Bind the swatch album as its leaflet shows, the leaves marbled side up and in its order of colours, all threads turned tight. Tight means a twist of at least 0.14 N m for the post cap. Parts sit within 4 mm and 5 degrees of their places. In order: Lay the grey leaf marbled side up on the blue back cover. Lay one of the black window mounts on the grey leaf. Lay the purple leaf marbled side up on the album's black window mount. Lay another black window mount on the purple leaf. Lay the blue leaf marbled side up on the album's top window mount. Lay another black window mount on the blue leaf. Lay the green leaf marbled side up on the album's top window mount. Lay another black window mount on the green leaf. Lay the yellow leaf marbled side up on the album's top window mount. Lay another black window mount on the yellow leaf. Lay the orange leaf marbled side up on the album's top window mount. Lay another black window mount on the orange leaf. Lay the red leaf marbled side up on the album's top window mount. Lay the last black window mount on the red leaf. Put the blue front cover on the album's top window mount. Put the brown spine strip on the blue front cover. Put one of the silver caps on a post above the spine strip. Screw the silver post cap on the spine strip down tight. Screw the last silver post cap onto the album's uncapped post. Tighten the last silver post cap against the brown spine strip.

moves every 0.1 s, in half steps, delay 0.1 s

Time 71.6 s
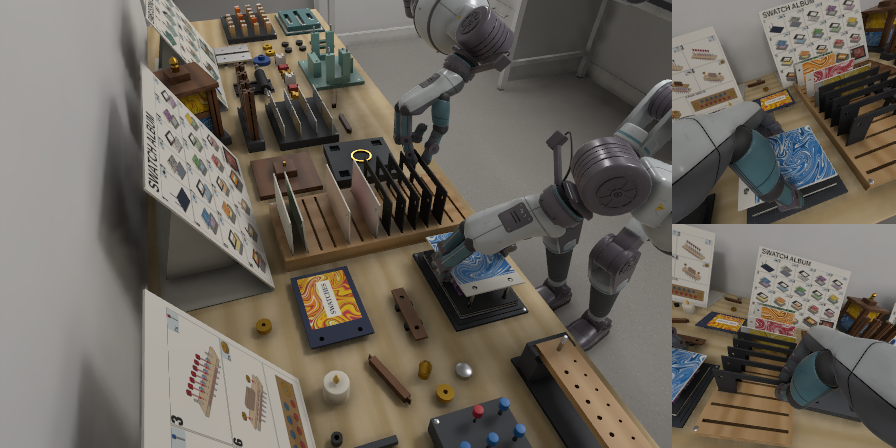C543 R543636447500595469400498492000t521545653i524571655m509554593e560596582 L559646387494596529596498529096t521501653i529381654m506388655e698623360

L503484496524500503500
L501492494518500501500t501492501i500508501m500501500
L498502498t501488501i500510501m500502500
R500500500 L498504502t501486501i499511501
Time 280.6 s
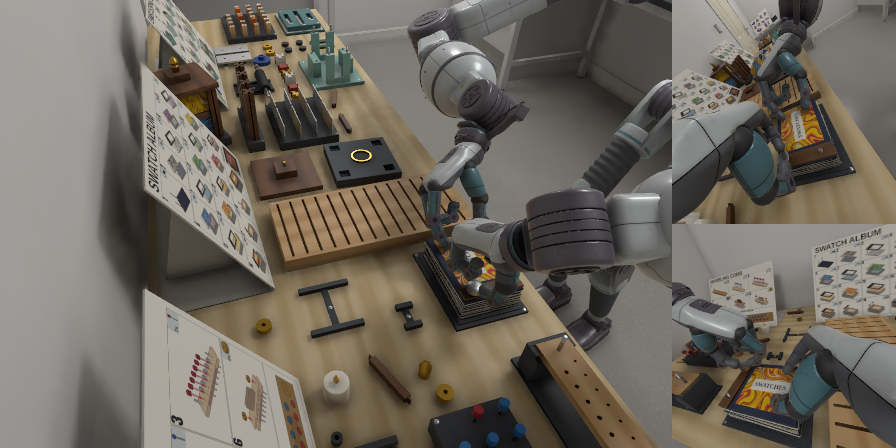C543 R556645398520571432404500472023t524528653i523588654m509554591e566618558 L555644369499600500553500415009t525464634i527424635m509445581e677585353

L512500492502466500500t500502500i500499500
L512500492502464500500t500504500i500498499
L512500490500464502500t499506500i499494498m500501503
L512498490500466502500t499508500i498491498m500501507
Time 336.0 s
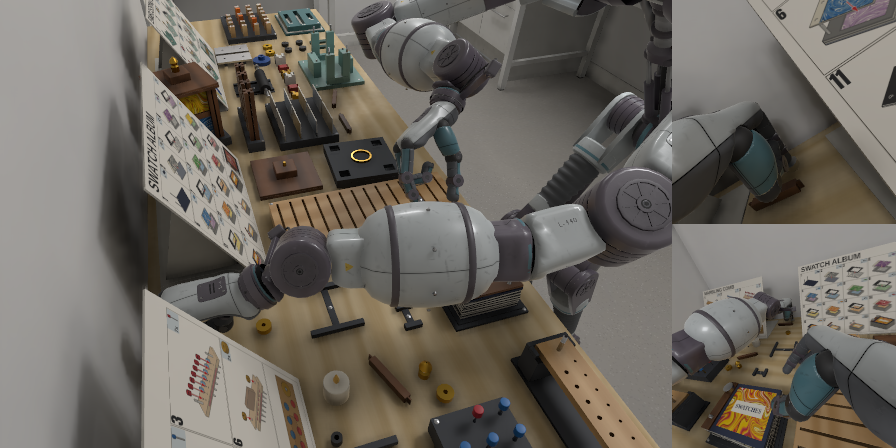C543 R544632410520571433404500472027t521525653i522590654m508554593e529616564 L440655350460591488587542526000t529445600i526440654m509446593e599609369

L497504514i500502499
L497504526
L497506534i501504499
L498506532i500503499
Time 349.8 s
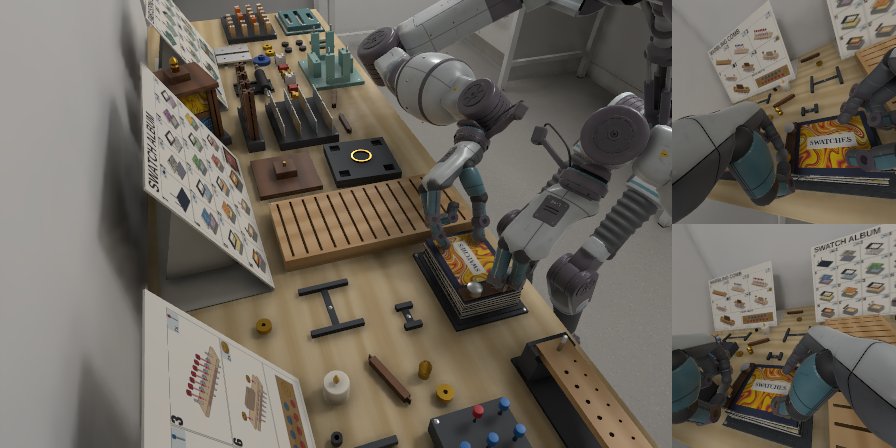C543 R555644398520570432404501472027t521525653i522591655m508554593e533628550 L571644373499600500574501568010t524464633i526423635m509445581e689596328

Rt491499500 L500510500
hold
Ri500499500
R500512500
hold
Rt491498499
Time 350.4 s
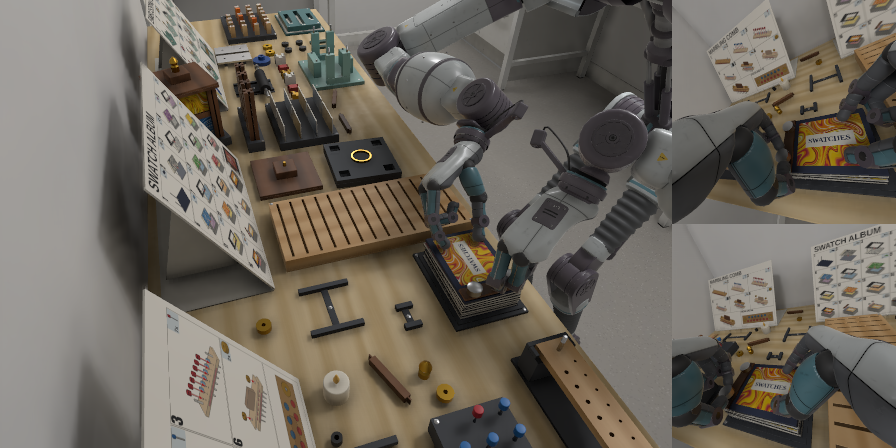C543 R555644398520570432404501472026t522526653i522591654m508554593e533628550 L571645373499600500574501568010t524464633i526423635m509445581e689596328

L498502500
L498502502
L496502501
L494502497
L497502495t501497499i500503499
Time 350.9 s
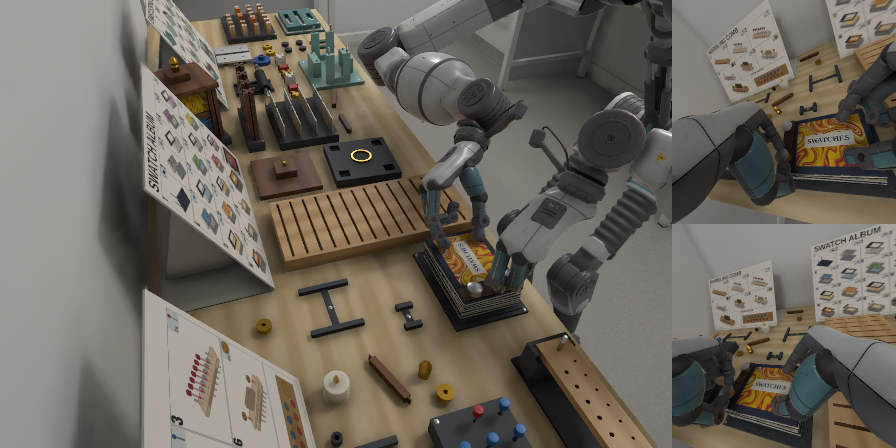C543 R555644398520570432404501472027t522525653i522591654m508554593e533628550 L571645373499600500574501568010t524464633i526423635m509445581e688597328

L499502494
L503502494
Rt490498499 L505502497
L504502501
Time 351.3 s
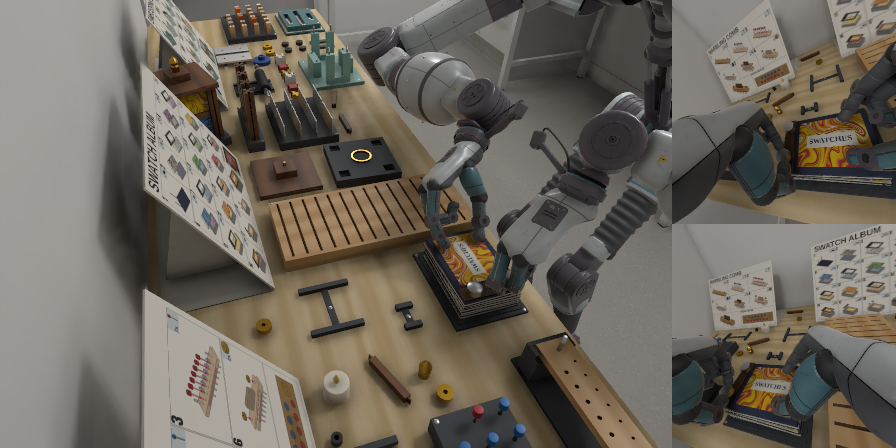C543 R555644398520570432404501472027t522525653i522591654m508554593e533628550 L572645372499600500574501568010t525464633i526423635m509445581e690596328

L502502502
L501502504
L499500504
L495500503e492494498
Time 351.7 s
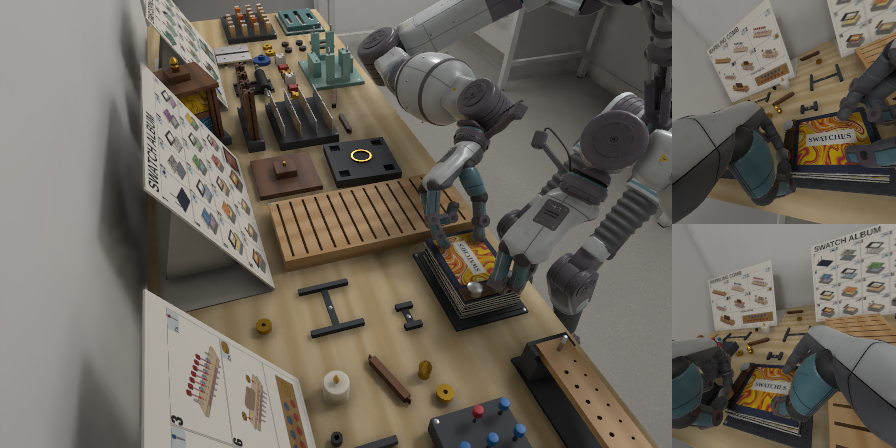C543 R555645398520570432404501472027t521525653i522590654m508554593e533628550 L572645373499600500574501568009t525463633i526422635m509445581e690596328

L495502503e494496499
L496502499
L499502496
Rt491498500
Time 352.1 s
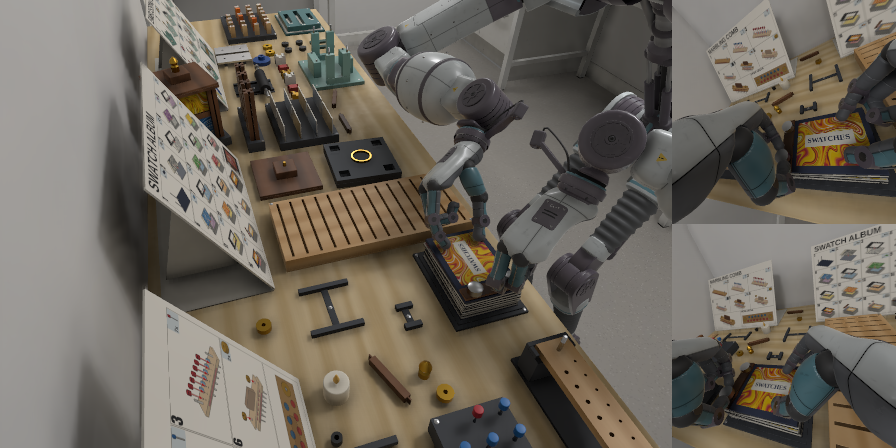C543 R556644398520570432404501472027t521525653i522590654m508554593e533627550 L572646373499600500574501568009t525463633i526423635m509445581e689595328

hold
hold
hold
L498504500500506498500
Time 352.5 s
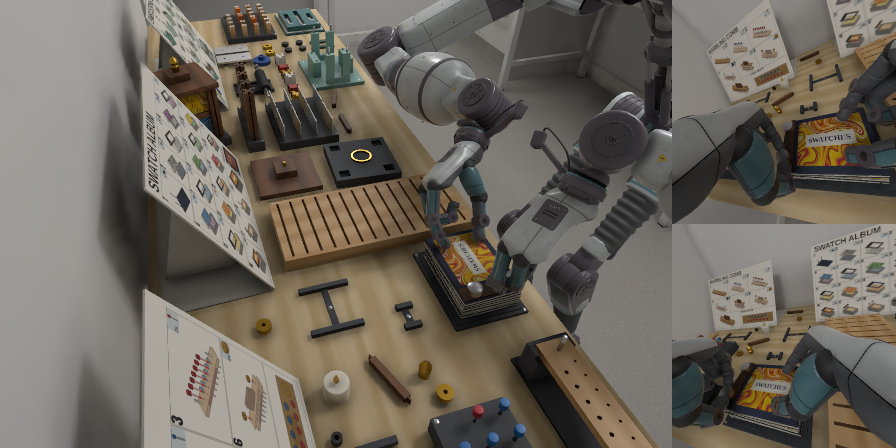C543 R555644398521570432404501472027t521525653i522590654m508554593e533627550 L572646373499600500574501568009t525463633i526423635m509445581e689595328

L496504497500534498500
L494502497500564500500
L497502495502578500500
L497502495502582500500
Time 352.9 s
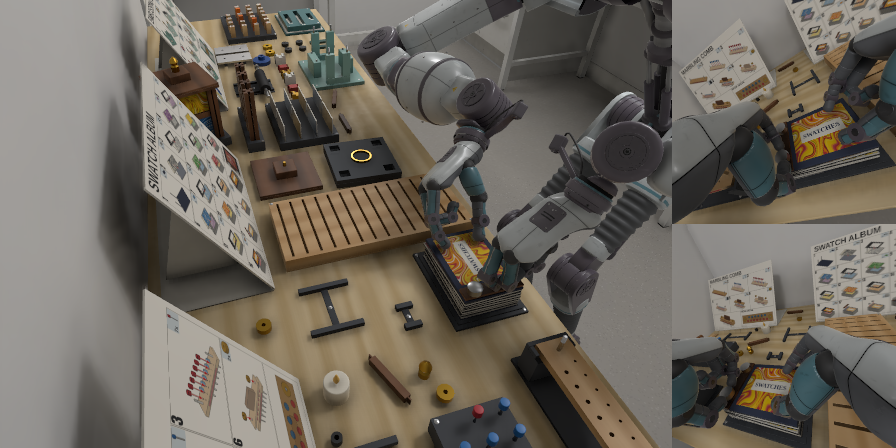C543 R556644398520570432404501472027t521525653i522590654m508554593e533627551 L571646373501600499594499533009t525464633i526423635m509445581e698589328

L495502495502576502500
L494502497504570503500
L494502497504568501500e505480497
L494502497504568501500
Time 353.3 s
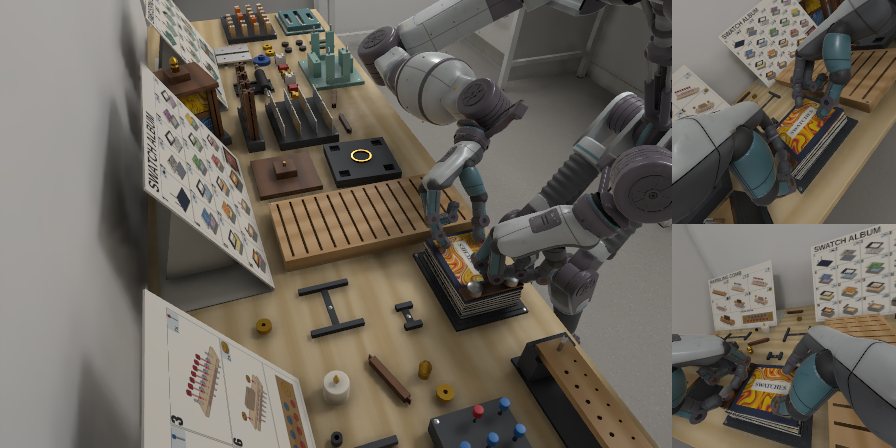C543 R556644398520570432404501472027t521525653i522590654m508554593e533627550 L570646373500600499598500479009t525464633i526423635m509445581e702584327

L494498497502560500500
L496492497502534500500
Rt491498499 L496490497
L498494498502502498500i500503499
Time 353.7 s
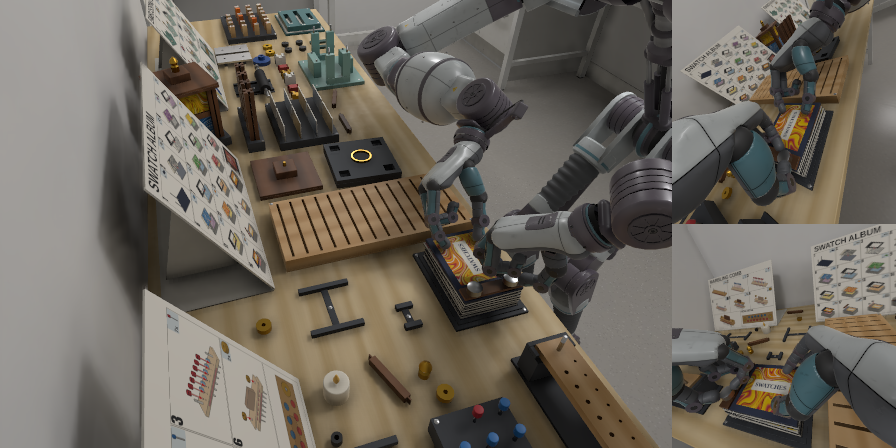C543 R555644398521570432404501472027t521525653i522590654m508554593e533627550 L570644372499600500588500453008t525463633i527424634m509445581e700584327

Lt500497500
hold
hold
L507498497t500498499i500502499
L513496494t500500499i500501500
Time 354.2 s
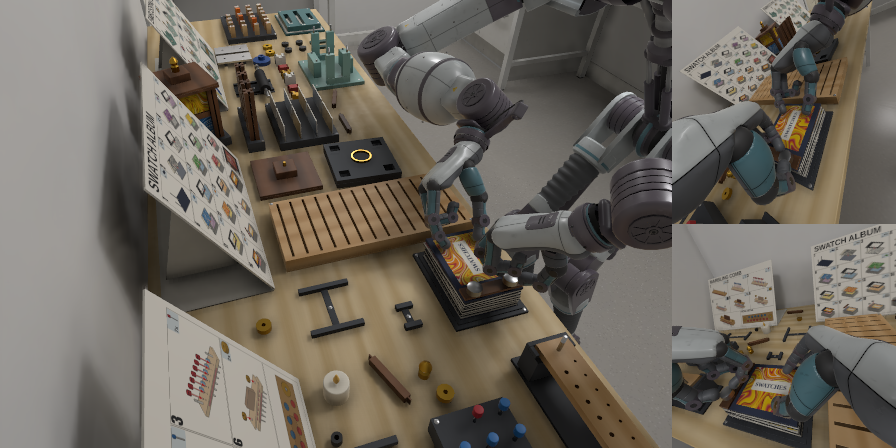C543 R555644398521570432404501472027t521525653i522590654m508554593e533627550 L570644372500600500588500452007t525462633i526423635m509445581e700584327

L518496493t500501500i500500499
L520496492t500503501
L518498493i501503498
Rt491500500 L515498495t500503500i501505497
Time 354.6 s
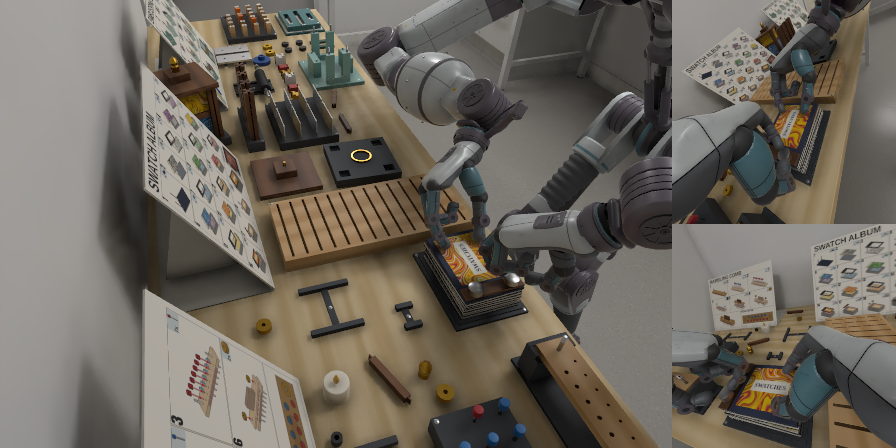C543 R555644398521570432404501472028t521524653i522590654m508554593e533627550 L573643372500600500588500452013t525463633i525415638m509445581e704582327

Ri500501501 L520500502t500504500i501505496
L529500508t500507501i501503495m500501504
Ri499501500 L535502507t500509501i501501495m500500507
Rt491501499i499502500 L535502497t499510503i501501496m500501509
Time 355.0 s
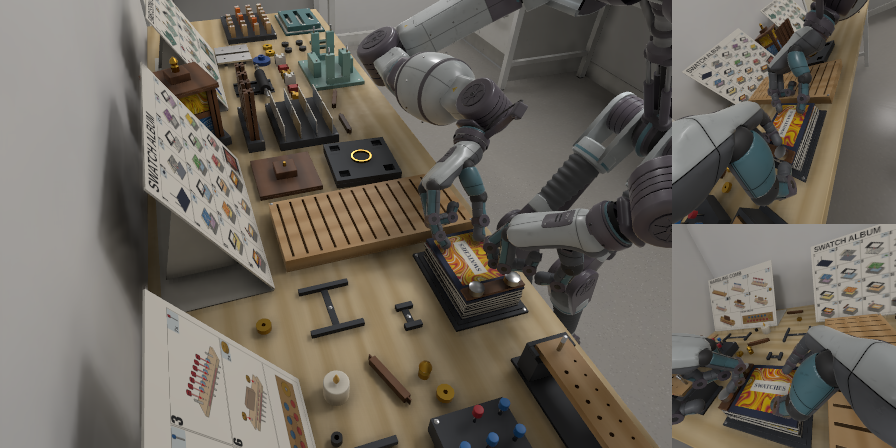C543 R555644398520570432404501472027t522524654i523590655m508554593e533627550 L577643373500600500588500452023t525469634i524405638m509445584e708580328

Ri499501500 L530500483t496509506i499501502m500500507
L521500476t497506505i498497506
L509502473i498497506m500500502
Rt492499499 L498504471t500501501i499498503
